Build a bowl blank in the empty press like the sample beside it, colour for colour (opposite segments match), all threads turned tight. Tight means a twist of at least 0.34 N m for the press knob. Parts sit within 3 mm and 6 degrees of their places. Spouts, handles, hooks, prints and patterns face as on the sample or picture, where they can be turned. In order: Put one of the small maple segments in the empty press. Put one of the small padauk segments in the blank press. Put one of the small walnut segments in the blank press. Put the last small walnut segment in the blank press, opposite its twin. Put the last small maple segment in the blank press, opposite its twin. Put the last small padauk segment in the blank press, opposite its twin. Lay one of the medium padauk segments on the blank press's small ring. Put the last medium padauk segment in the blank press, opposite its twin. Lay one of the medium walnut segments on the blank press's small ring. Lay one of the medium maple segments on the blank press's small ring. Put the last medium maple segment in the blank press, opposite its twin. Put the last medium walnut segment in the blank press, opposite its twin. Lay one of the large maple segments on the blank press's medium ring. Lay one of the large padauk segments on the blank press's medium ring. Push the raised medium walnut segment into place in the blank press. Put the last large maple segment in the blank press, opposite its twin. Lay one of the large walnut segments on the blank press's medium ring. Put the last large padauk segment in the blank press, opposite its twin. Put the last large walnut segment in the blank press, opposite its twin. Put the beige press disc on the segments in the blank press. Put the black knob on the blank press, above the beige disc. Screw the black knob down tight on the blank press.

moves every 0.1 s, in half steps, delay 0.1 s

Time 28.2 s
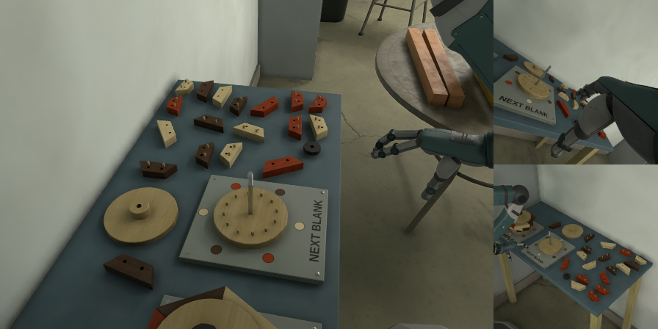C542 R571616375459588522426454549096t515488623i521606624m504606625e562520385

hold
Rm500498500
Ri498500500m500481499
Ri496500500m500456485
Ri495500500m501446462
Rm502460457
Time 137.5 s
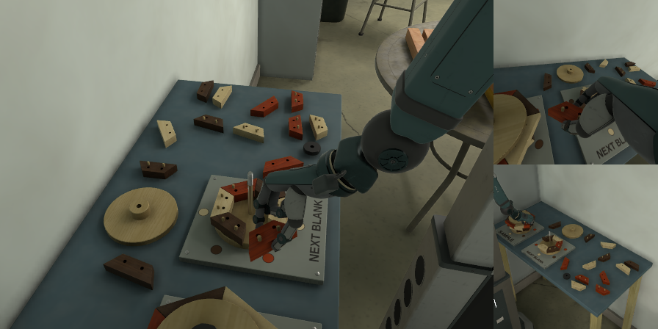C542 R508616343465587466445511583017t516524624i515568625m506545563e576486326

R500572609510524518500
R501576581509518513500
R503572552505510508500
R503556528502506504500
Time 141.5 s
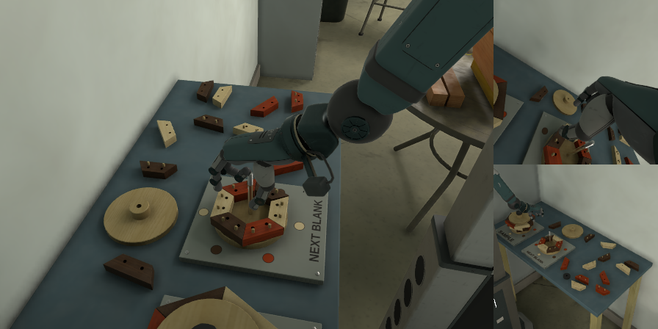C542 R494605354479598505410479538032t515515624i515579626m506544574e577486327

R473506516514490497500
R487504509506496499500
R496502502
hold
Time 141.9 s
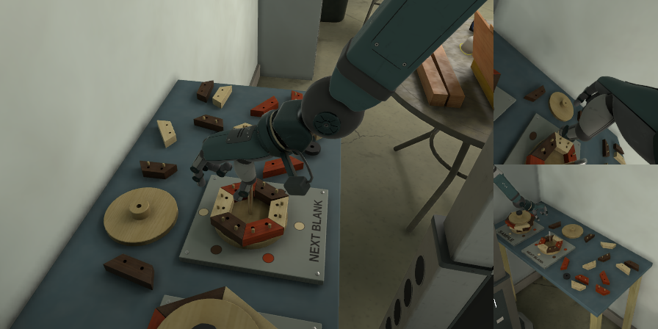C542 R488606357481597512407478529032t515515624i515579626m506544574e573488328

hold
B500500499
B501500489
B502500471
R502500501 B502500455
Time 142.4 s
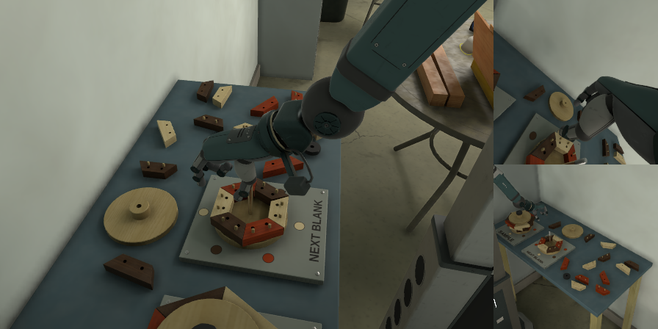C542 R489606358481597512407478530032t515515624i515579626m506544574e573488328

B502500451
B502500461
B501500479
R498500499 B495500488
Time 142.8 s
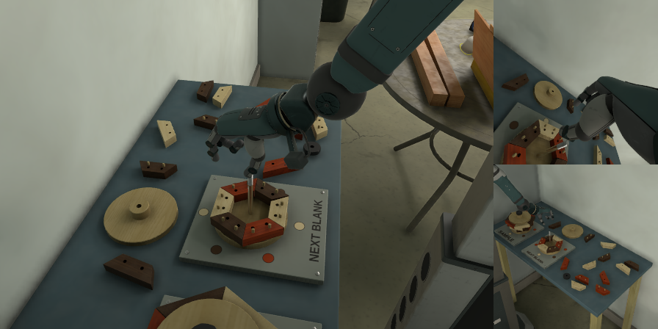C542 R494606373483597515412478541032t515515624i515579626m506544574e573488333

R498500499 B484500482
R502500504 B470501466
R503500507 B457502451
B447503440
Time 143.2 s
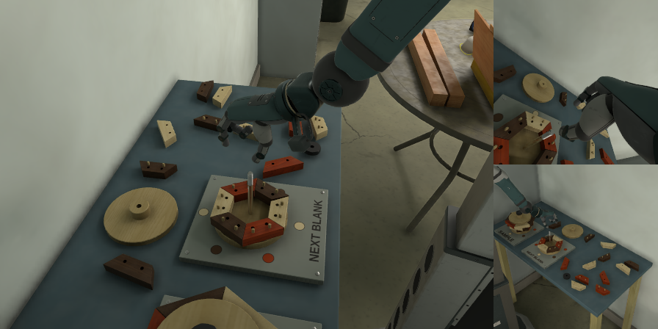C542 R499606386484597516414478547032t515515624i515579626m506544574e576488342

R501498503 B441503432
B439504429
B440504429
B444503434
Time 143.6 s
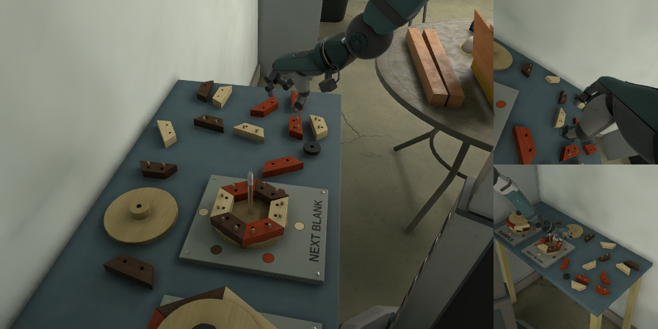C542 R523606429487597518425478562032t515515624i515579626m506544574e590488370

B452502444
R499500497 B463502456
B476501471
R498500496 B490501488
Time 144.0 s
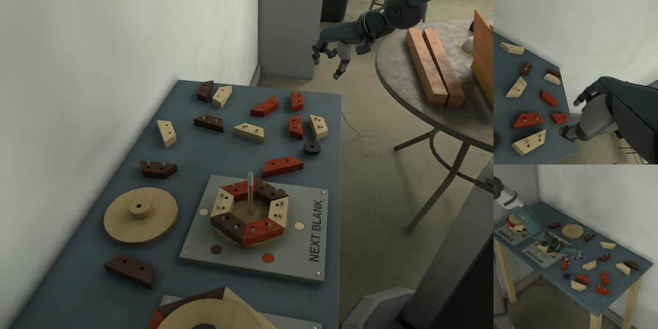C542 R551606462490597520437478574032t515515624i515579626m506544574e607488392

R496500495
hold
hold
hold
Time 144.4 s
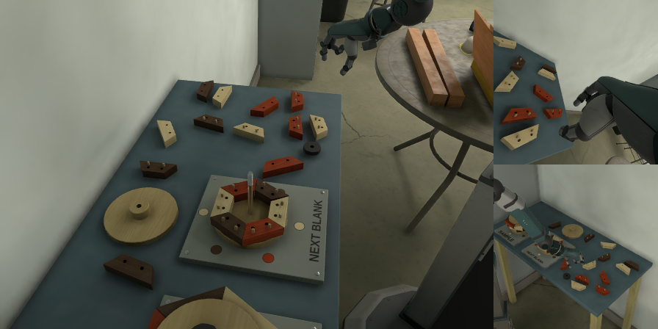C542 R554606465491597521438478575032t515515624i515579626m506544574e609488395

hold
hold
R494500498502494497500 B500500500
R487502499508486491500
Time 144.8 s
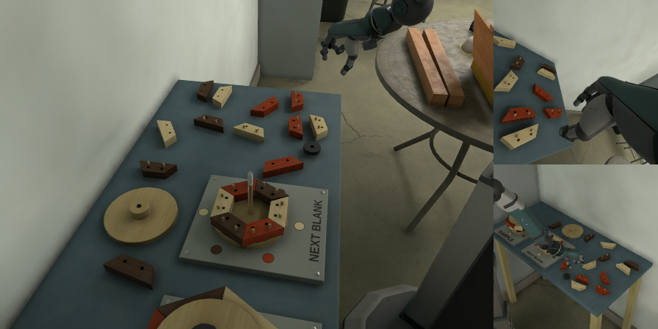C542 R555606465491597521438478575032t515515624i515579626m506544574e609488395

R470514495517470480500
R450532492527454469500
R436556488536440461500
R428578487544434457500
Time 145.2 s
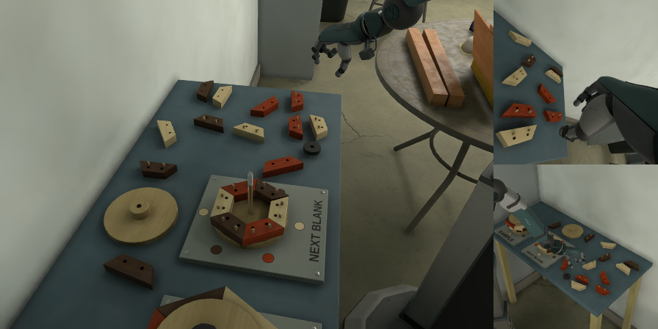C542 R549609465499595531421480559032t515515624i515579626m506544574e605491397

R433602486542438460500
R445618486535448468500
R463612488523466479500
R479594492514480490500
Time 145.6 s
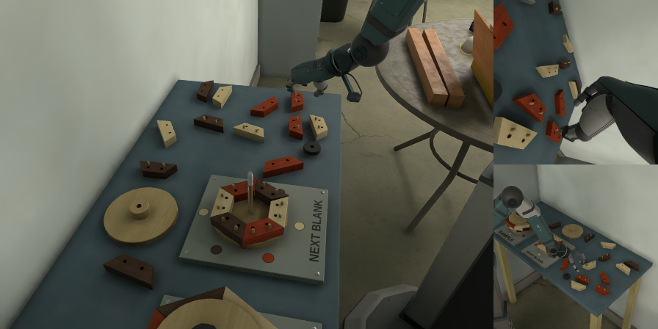C542 R536629464505582557401496516032t515515624i515579626m506544574e590505405

R492564495507492497500
R498540496503498499500
R498518499
R498506499500500500500
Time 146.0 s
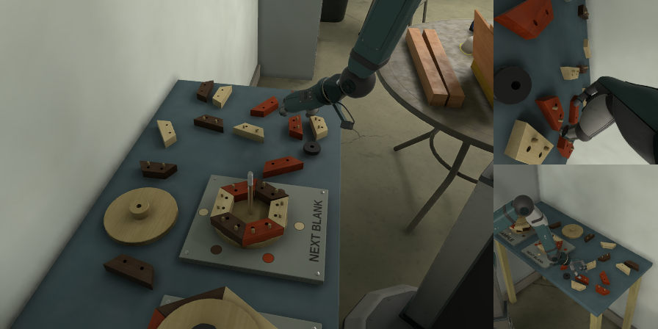C542 R534643463504578563400500507032t515515624i515579626m506544574e582517410

hold
hold
R501512498503498499500
R501524498507496500500t500505500i500495500
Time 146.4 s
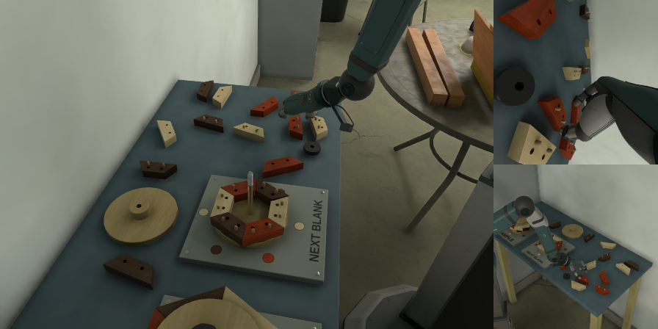C542 R533644463504577563400500506032t515515624i515579626m506544574e582518410

R501532498
R500530500503498499500t500505500i500495500
R500526500t500505500i500494500
R501520498i500494500
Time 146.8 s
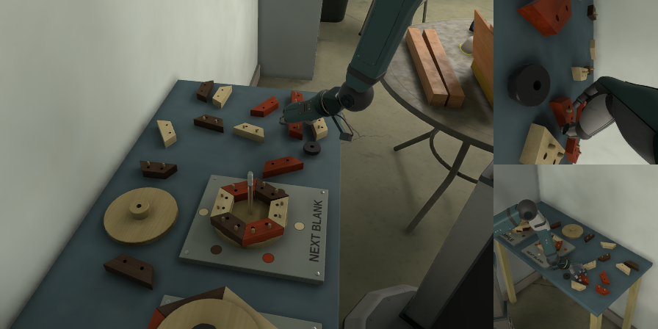C542 R533650463503575566400500504024t515520625i515573626m506544574e580523412

R500510500t500504500i500494500
R500504500t500504500i500500499
Rt500502499i500497499
Ri501496499m500500498
R497500501493504500500m500500497
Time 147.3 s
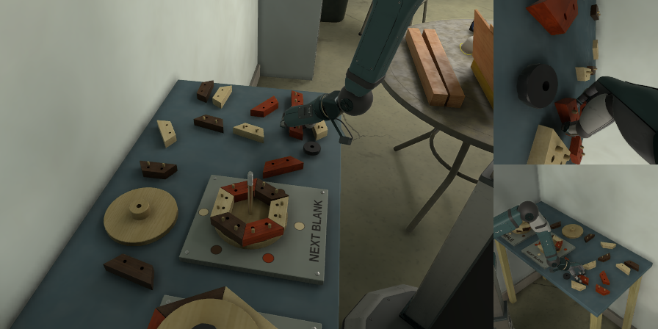C542 R534652463503575566400500504019t515523625i515570625m506544574e579526413

R497498501483512501500t500502500
R497496501469522504500i500497500m500500498
R494496501458534506500
R492496502453542510500
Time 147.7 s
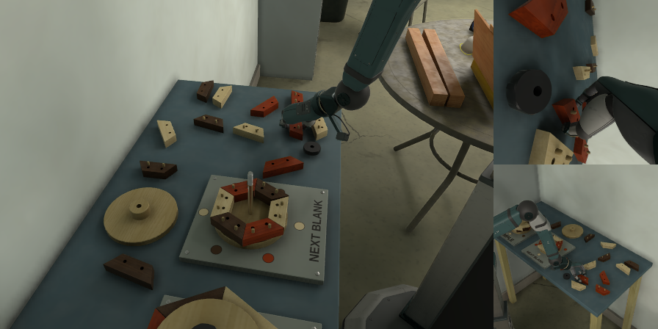C542 R533652463507583556401500512020t514522624i515569625m506544571e580524413

R494496501454548513500
R496496502458552518500
R496498502461554520500
R497498501464556522500
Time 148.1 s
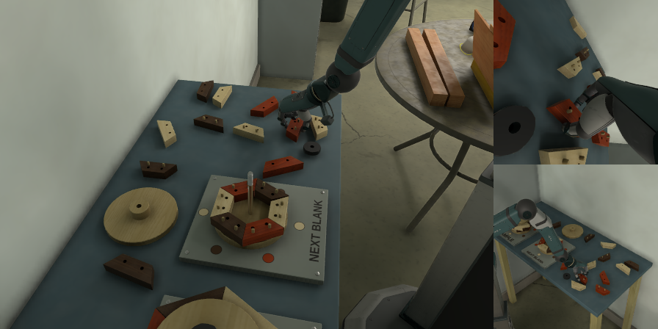C542 R532652462511597523410499545020t514522624i515569626m507544571e581522413

R500498500467556526500t502503500
R503500499472556529500
R504500498475556532500
R504502498477554535500
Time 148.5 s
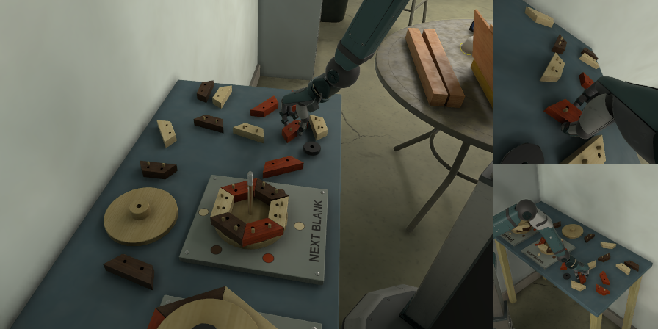C542 R531652461496600497435500576020t515522625i515569626m507544571e583521414

R505502496480554539500
R504502493483550541500
R504502493486544541500
R503502495490532534500
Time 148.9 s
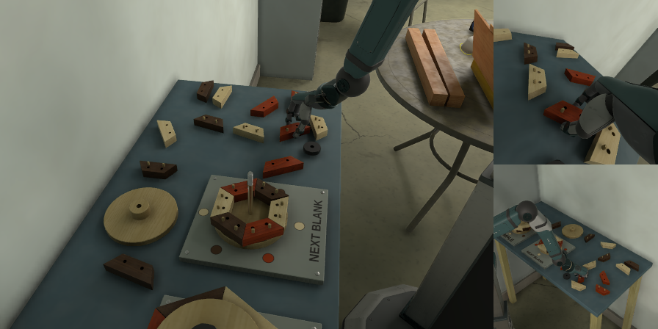C542 R531652460466594490469499595020t516522625i515569626m507544571e583523415

R503502495495520523500
R502502497498510511500
hold
hold
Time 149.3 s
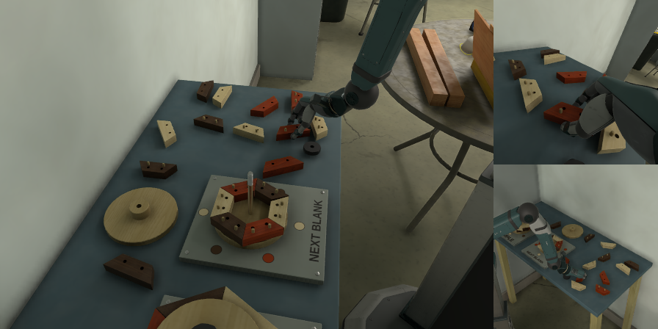C542 R531652459449585493485500599020t516522625i515569626m507544571e582525416

R500500500500500500500
Rt500506499i500495499
Rt501514497i502488497m500500499
Rt502522494i503479494m500500497
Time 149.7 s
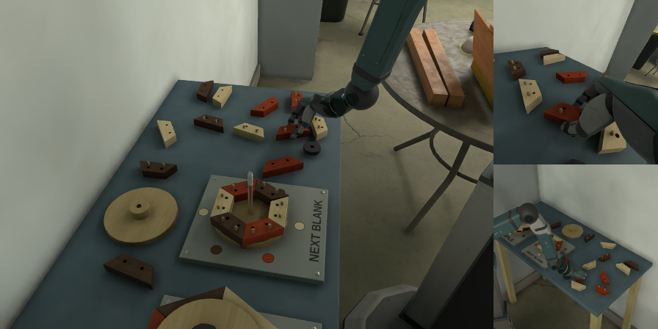C542 R531652459448585493486500599019t516522625i515569625m507544570e582525416

Rt502526492i504475491
R500498500m500500497
R499486497t502526492i503474491m500500497
R498470492500498500500i503474491m500500497
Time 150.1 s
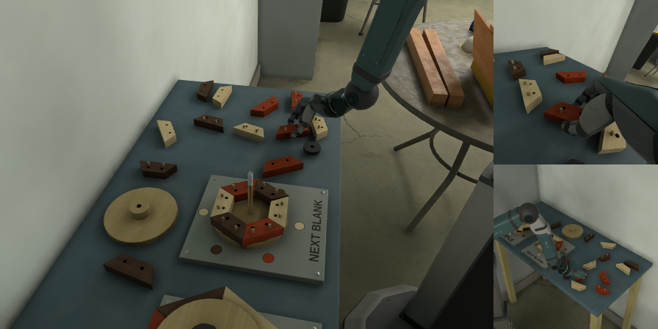C542 R531652459448585493486500599017t516524624i516568625m507544567e582525416

R494446468500494500500m500500497
R488432440500490500500
R482432408500484500500
R477442383500478500500m500501499
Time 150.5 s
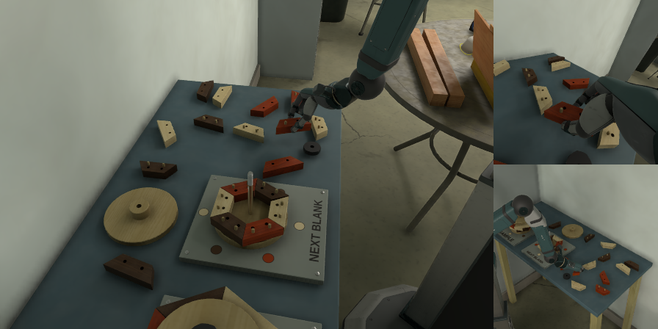C542 R529641450449585490481500598017t516524624i515567625m507544564e584516411

R473454367500474500500
R472466361499472502500
R471476359499472502500
R470482358499470502500
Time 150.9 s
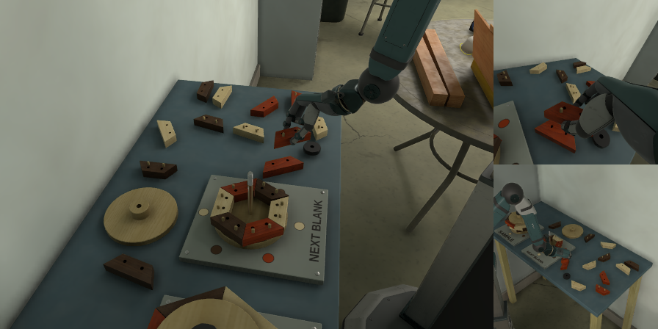C542 R525632424451585482463499593018t516524624i515567625m507545563e583505397

R469486355497468501500
R469490355498466499500
R471498356500466500500
R469502362499468502500
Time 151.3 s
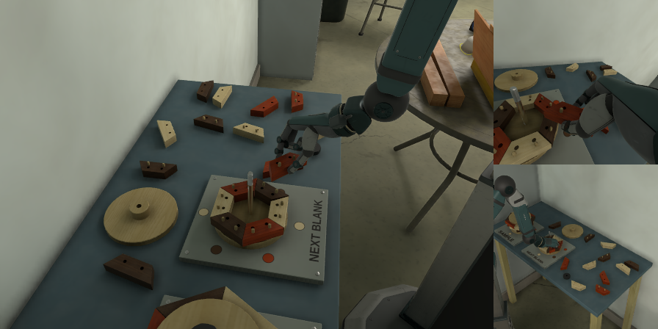C542 R519629395457585471443499582018t516524624i515567625m507545563e580501383

R475508380497472501500
R480510402497478501500
R486512432499484502500
R492514460500490500500
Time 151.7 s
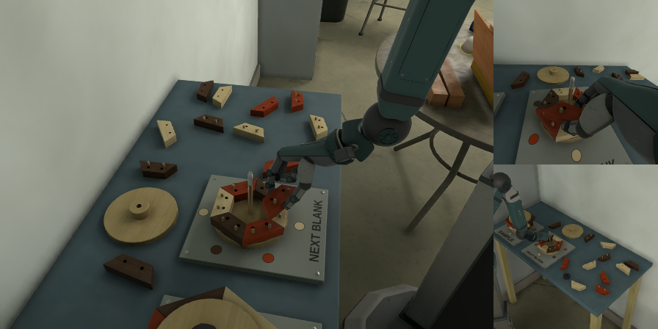C542 R515631373462585463430499571018t516524624i515567625m507545563e576502371

R496508481
R498502492t501527491
hold
hold
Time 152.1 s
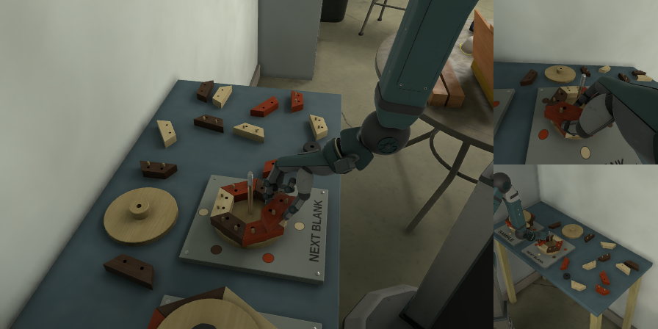C542 R514632369463585462427499569017t516524624i515568625m507545563e574503369

R499508497500498500500
R499516497503496499500
R500518500
R500516500
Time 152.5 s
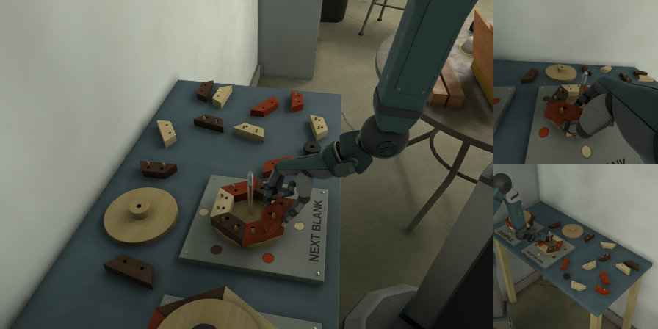C542 R514634369464586462426499568017t515524624i515568625m507545563e572505369

R500516500
R500518500
R500520500
R502524501
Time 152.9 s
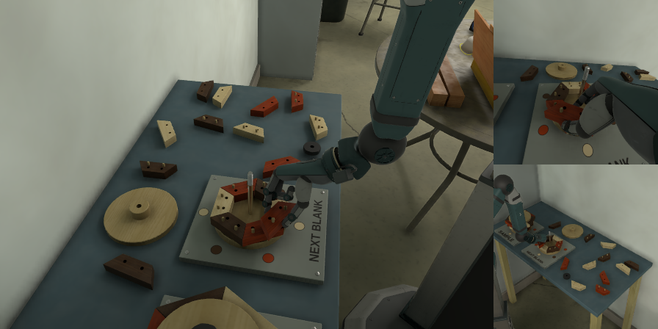C542 R514637369464585463426498568017t516524624i515568625m507545563e570507369

R500524500499500497500
hold
hold
R500504500t501520495i503480494
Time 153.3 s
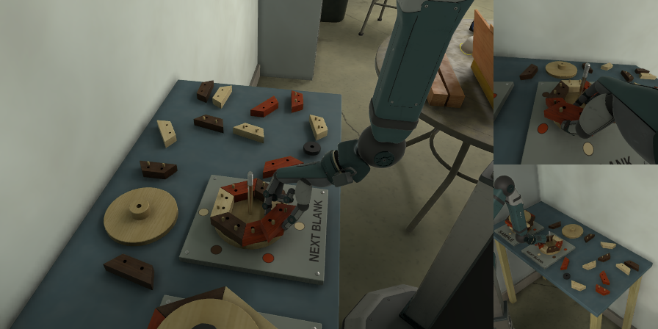C542 R514639369464585463426499568017t517524624i515567625m507545563e568509370

R500498500t500507499i501493499
R500496500t500499500i500501500
R500492500t500497500i500503500
R500482500t500496500i500505500
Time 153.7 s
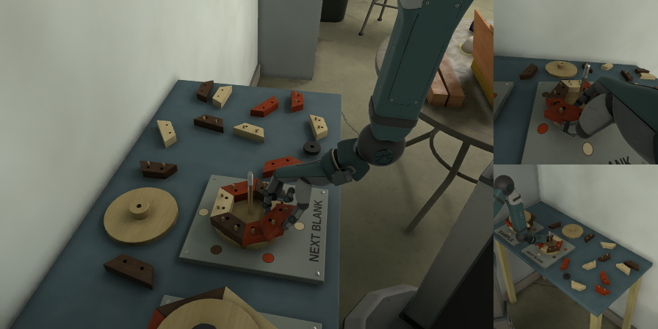C542 R514638369465586463426499568020t516522625i515569626m507545563e569508370

R501470503502500501500t500493500i500509500m500499505
R506460525507498500500t499495500i500507500m500499506
R511458554515498498500i500503500m500500506
R517470589527496496500t499500500m500500506
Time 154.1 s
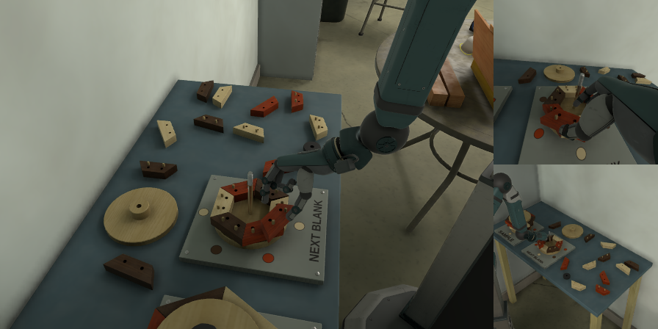C542 R515632372465587466426497567030t516516625i515578626m507544568e573504370

R521486615537494495500m500500505
R523496631540494492500
R524500634540494490500m500500502
R524502634539494487500
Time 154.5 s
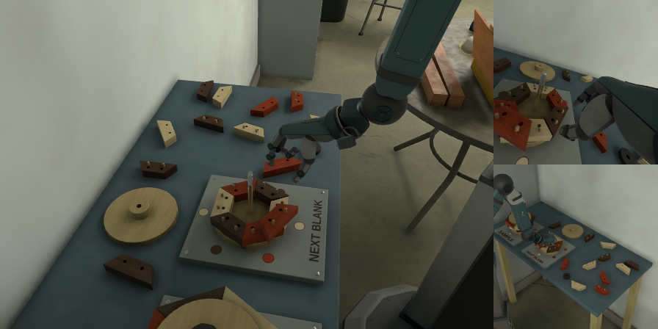C542 R519629397470595487423484562030t515516625i515577626m507544573e580500379

R526504635540492485500
R525504637540492482500
R526506635538490481500
R526510635539490480500
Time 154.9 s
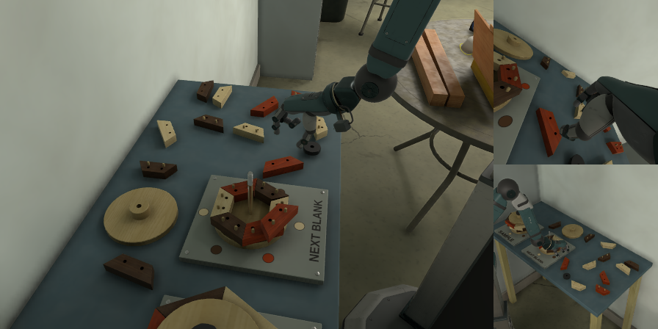C542 R524630425481597512417477551030t515516625i515577626m507544574e583501391

R526512635537490479500t500499500i500502500
R526512635536488478500
R525514632535488475500i500501500
R525518632535486475500
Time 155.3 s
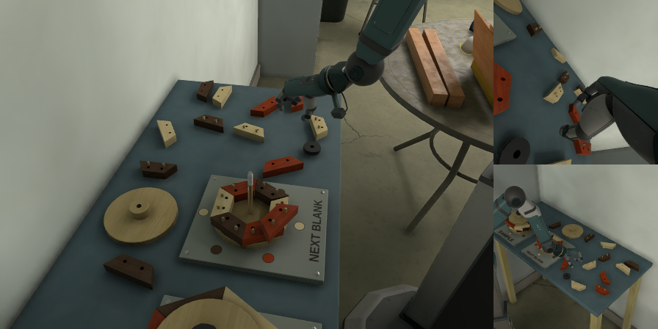C542 R530632453494593536410480538031t515515625i515579626m507544574e586506402

R525522632534486472500
R524526629532486473500
R524528622531486474500
R520532603527488477500
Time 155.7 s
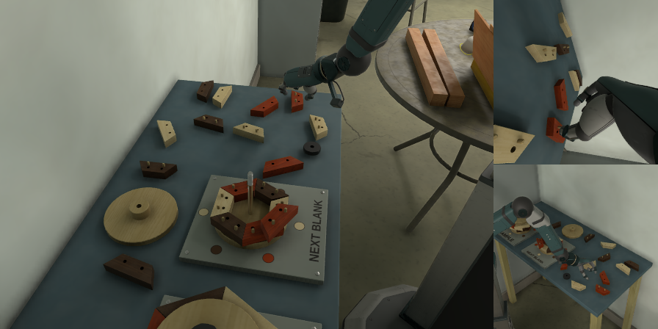C542 R535637481507582557404491526031t515515625i515579626m507544574e587515413

R516534579519490481500
R509532549512494489500
R505524522506496494500
R502514508
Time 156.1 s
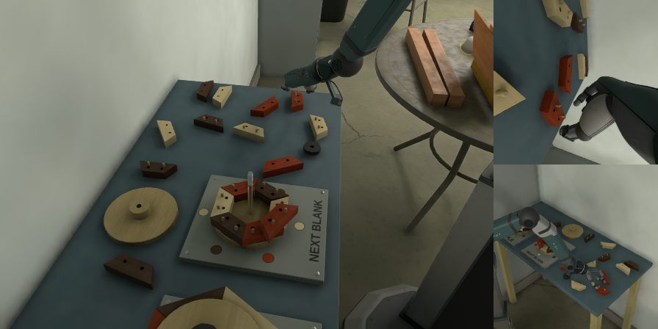C542 R538643496513573567402500519031t515515625i515579626m507544574e588526421

hold
hold
hold
R501512498502500501500
R500524500t500505500i500495500
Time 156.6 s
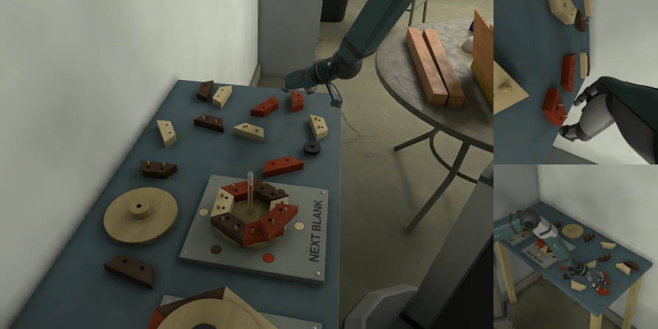C542 R538644496513573567402500519031t515515625i515579626m507544574e588528422

R500532500
R500530500501498498500t500505500i500494500
R501528498t500505500i500494500
R500520500t500504500i500494500
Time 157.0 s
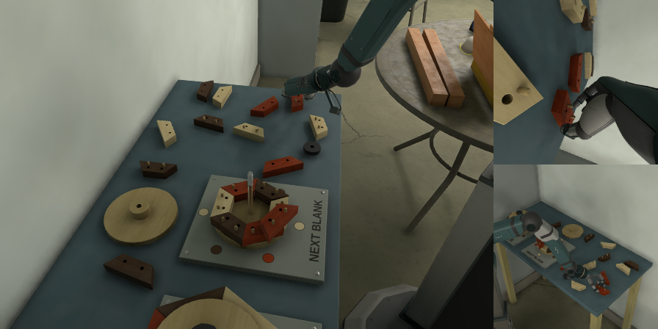C542 R538649496513573568402500518025t515519625i515574626m507544574e587532424

Rt500504500i500494500
Rt500501500i500498500
Rt501503499i501496499m500500499
R500502500499502502500m500500498
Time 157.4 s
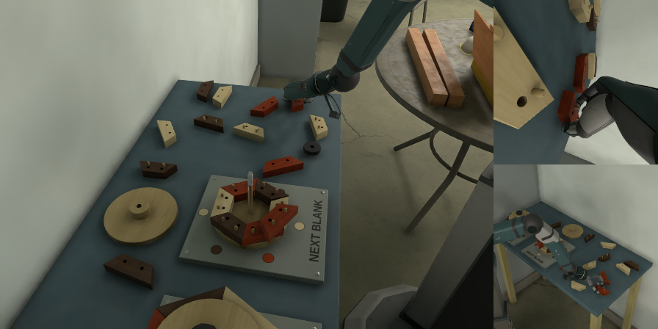C542 R538652496513572568402500518020t515522625i515570626m507544574e586535424

R500500500493504503500t500503499m500500497
R499498502486510503500i500498500
R498498506471520508500
R497496508460530510500
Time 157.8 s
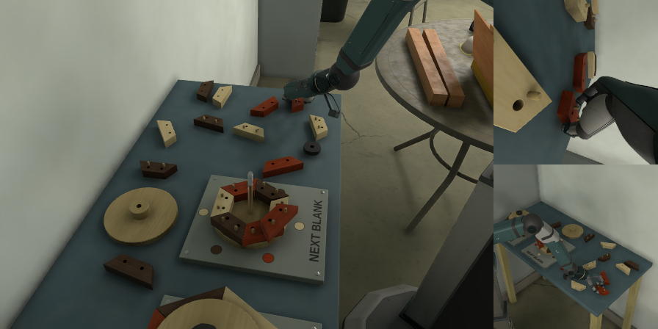C542 R538652496514575564402500521020t515522624i515569626m507544571e586534424

R499496509455538514500
R499496509455544519500
R502496508460548522500
R502498508463550524500
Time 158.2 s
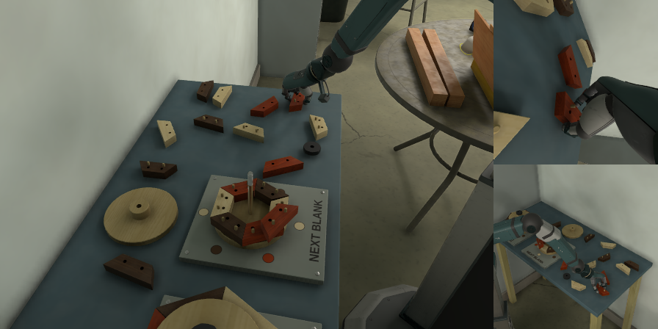C542 R538652497517592534411500546020t514522624i515570626m507544571e588533425

R503498507467552526500
R505498508471552527500t502502500i500497499m500500499
R506500506477552528500
R505500503480548528500
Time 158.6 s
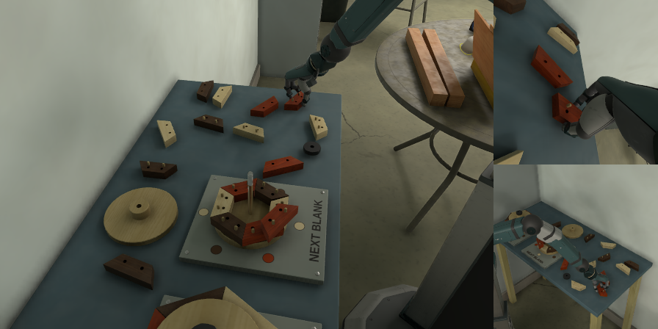C542 R538652497507600506434500575020t515522624i515570626m507544571e589534426

R503500502486536522500
R503500502492524516500
R503500502497512508500
R502500501499504502500
